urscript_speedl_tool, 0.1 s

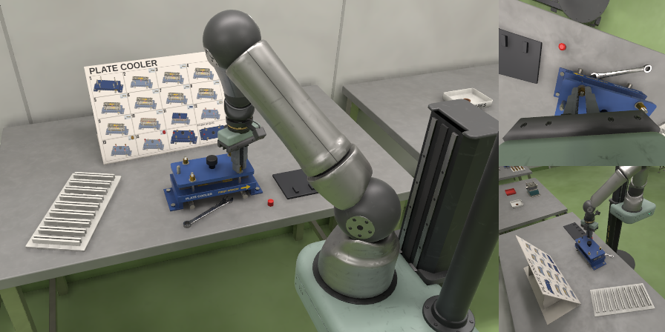R -16 750 1079, 0 100 0, -76 0 -65, 12. Camera 856, 1 57 82, 100 -2 0

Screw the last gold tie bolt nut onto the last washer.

speedl(in_tool([-0.002, -0.003, 0.001, 0.01, 0.00, 0.04]), a=5)
rq_move(254)
